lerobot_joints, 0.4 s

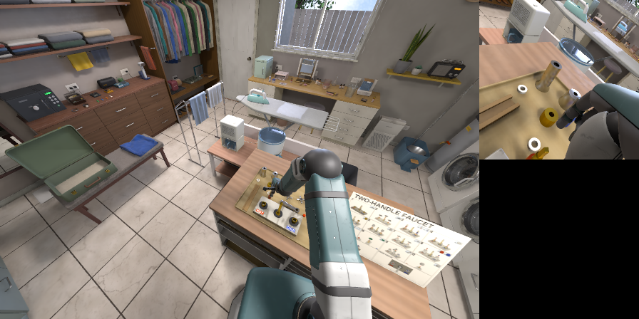R joints -17 57 104 -19 15, 606 190 101, -1 16 -99, 100 9 0, 39, tips 15 9 125, 15 84 126, 6 43 74. Torso joints 847. Base. Camera 16 199 941, 66 22 -71, 32 -95 0
{"j1.pos": -16.9, "j2.pos": 56.6, "j3.pos": 104.1, "j4.pos": -18.9, "j5.pos": 14.9, "grip.pos": 41, "thumb_x.pos": 14.8, "thumb_y.pos": 9.4, "thumb_z.pos": 124.6, "index_x.pos": 15.1, "index_y.pos": 83.6, "index_z.pos": 125.6, "middle_x.pos": 6.2, "middle_y.pos": 43.3, "middle_z.pos": 74.2, "t1.pos": 847.4, "forward.pos": 0.0, "left.pos": 0.0, "turn_left.pos": 0.0}

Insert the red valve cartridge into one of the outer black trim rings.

{"j1.pos": -16.7, "j2.pos": 58.1, "j3.pos": 103.9, "j4.pos": -20.6, "j5.pos": 18.1, "grip.pos": 33, "thumb_x.pos": 14.8, "thumb_y.pos": 13.4, "thumb_z.pos": 124.6, "index_x.pos": 15.1, "index_y.pos": 76.2, "index_z.pos": 125.6, "middle_x.pos": 6.2, "middle_y.pos": 43.3, "middle_z.pos": 73.6, "t1.pos": 847.4, "forward.pos": 0.0, "left.pos": 0.0, "turn_left.pos": 0.0}
